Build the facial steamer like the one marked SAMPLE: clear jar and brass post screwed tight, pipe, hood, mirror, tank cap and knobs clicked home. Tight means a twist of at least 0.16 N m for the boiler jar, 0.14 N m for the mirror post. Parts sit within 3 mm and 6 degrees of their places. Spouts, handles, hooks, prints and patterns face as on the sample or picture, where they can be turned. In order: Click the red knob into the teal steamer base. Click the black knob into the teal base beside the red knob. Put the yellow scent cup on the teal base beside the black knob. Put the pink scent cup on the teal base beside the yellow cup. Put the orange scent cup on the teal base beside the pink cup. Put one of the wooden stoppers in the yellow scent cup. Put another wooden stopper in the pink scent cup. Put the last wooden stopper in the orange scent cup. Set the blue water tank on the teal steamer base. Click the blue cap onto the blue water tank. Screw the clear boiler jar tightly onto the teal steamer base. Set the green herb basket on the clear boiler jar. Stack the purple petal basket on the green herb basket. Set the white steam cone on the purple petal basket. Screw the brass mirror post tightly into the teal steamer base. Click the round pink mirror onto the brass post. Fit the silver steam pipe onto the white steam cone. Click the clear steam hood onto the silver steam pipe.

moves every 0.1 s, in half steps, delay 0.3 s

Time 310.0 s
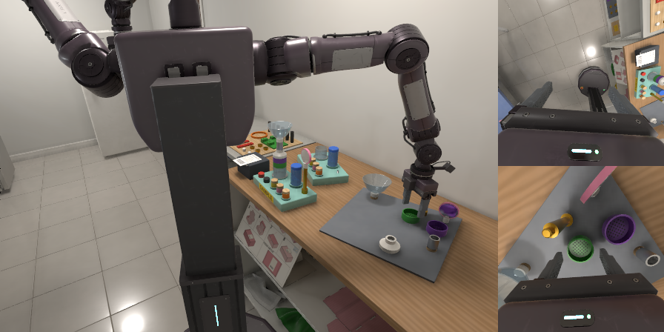C526 R632656465500600500514500401071e591524446 L386545546500600500599500512110e362476474

R500498500
R501500503
hold
hold
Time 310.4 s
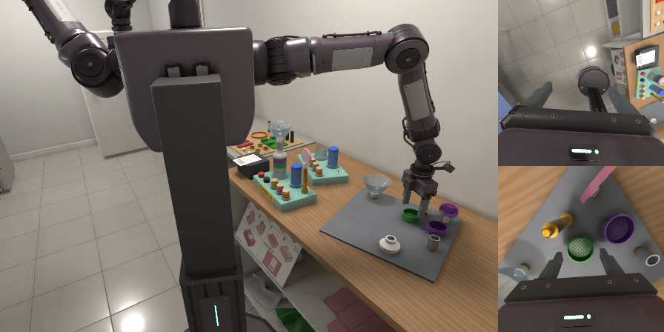C526 R632656465500600500514500401071e591524446 L386545546500600500599500512110e362475474

hold
R497516498
R497532498
R497532501
R498526499
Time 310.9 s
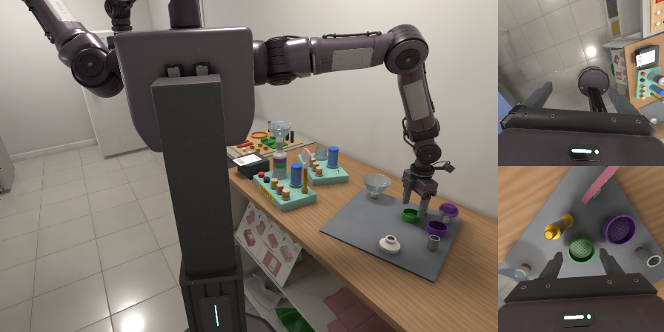C526 R632657466500600500513500401071e591525448 L386545546500600500599500512110e362475474

hold
R498502496
hold
hold
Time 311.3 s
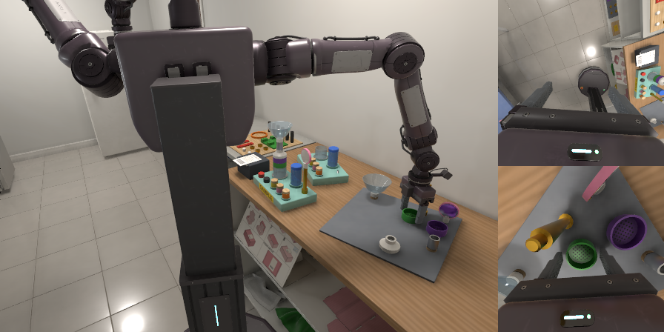C526 R632664466499600500514500401071e592529453 L386545546500600500599500512110e362475474

R498498499501500498460
R498498499501500498460
R498498499500500500460
R498498499500500500460
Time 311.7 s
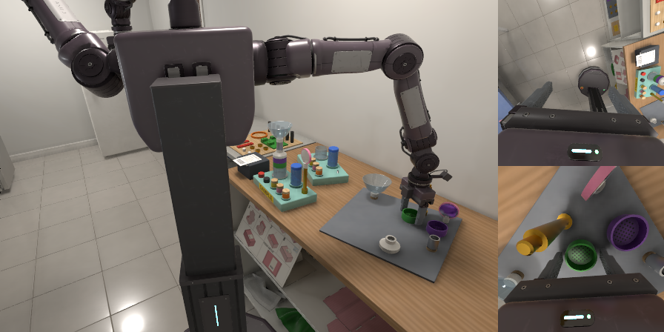C526 R632664466500600500514500401071e592529452 L386545545500600500599500512110e362475474

R498498499500500500460
R498498496500500500490
R498496496500500500490
R498484499500500500490
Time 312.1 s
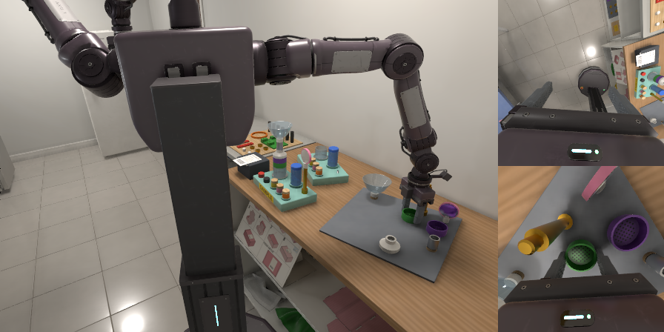C526 R632664466500600500514500401056e592529452 L386545546500600500599500512110e362475474

R497470501
R490448513500498500500
R483430532500494500500
R476420546500490500500
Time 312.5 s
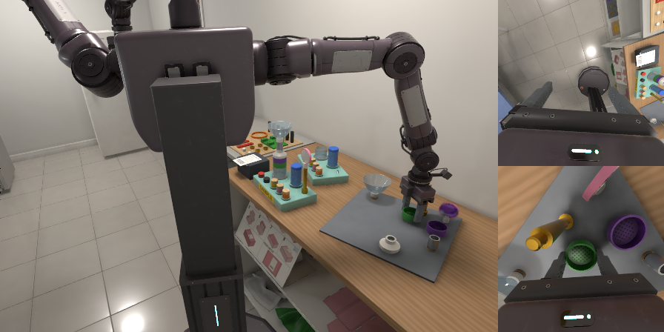C526 R632661466500600500514500401056e591527450 L386545546500600500599500512110e362475474

R471422558500488500500
R466436573500486500500
R462456585501484503500
R457472591501482503500
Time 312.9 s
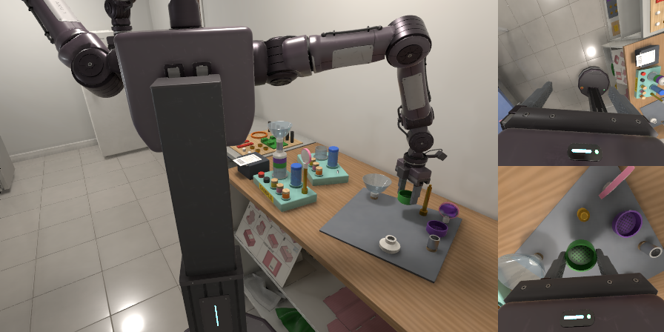C526 R627645476501600500520500402056e589518442 L386545545500600500599500512110e362475474

R454480594500482500500
R454482594501482498500
R455482592500482500500
R455482592500482500500
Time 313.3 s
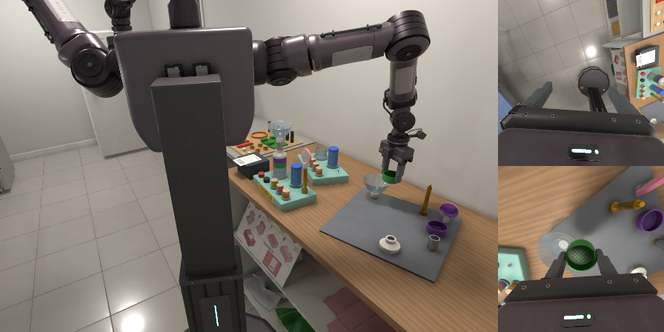C526 R618638496500600500533500405056e590518446 L386545546500600500599500512110e362475474

R455482595500482500500
R456482593500482500500
R456482593500482500500
R455482592500480500500
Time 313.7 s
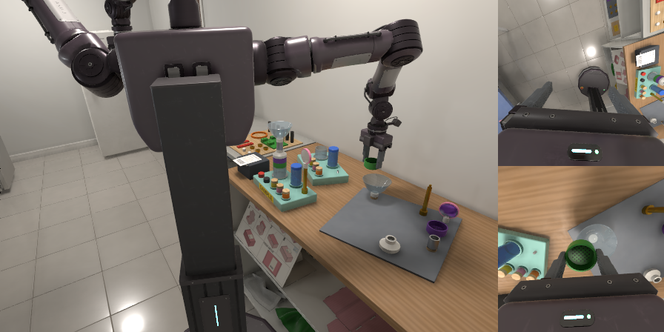C526 R609634517500600500545500411056e592523456 L386545546500600500599500512110e362475474

R454482594501480498500
R454486594501482498500
R455488595500482500500
R456490593500482500500
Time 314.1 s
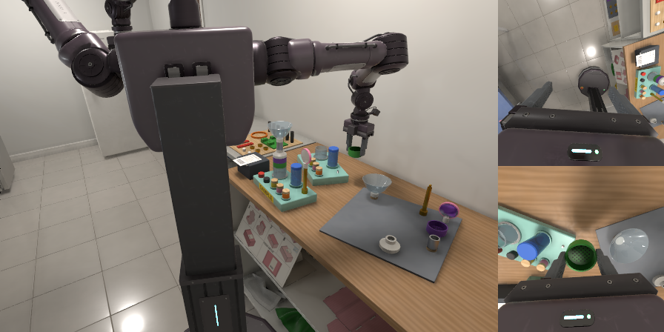C526 R599630538500600500558500419056e591531470 L386545546500600500599500512110e362475474

R456492593501482498500e461524589
R454494594501482498500e451520594
R456496593503482499500e443516596
R458518582500484500500
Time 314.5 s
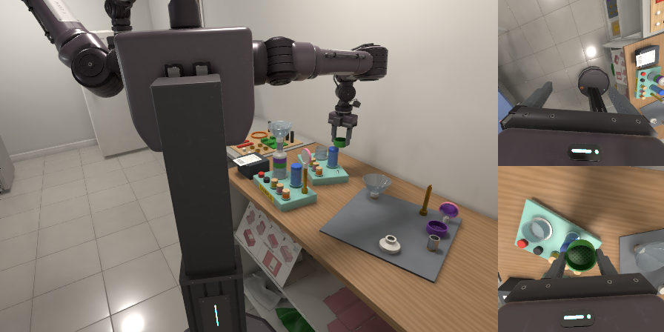C526 R590629559500600499569500427056e584538489 L386545546500600500599500512110e362475474

R466536571500486500500
R475544548501490498500
R485538528503494499500
R494524510
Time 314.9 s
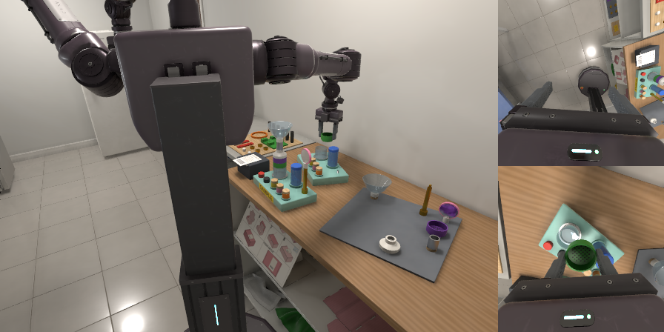C526 R581633578500600499577500437056e570543508 L386545546500600500599500512110e362475474

R496510502501498498500
R497502498
hold
hold
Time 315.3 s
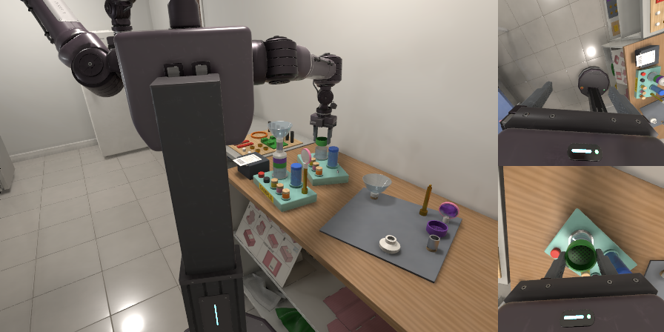C526 R579639583500600500579500439056e563546514 L386545546500600500599500512110e362475473

hold
hold
R496496491
hold
